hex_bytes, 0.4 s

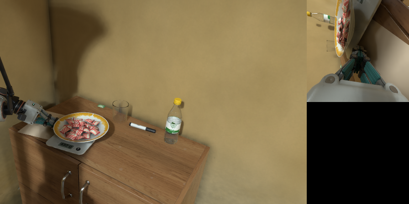R -357 641 917, 87 48 11, -48 88 -6, 0. Camera 659, 6 46 89, 99 -12 0

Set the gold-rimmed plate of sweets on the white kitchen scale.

7AE85C760800800800FFF
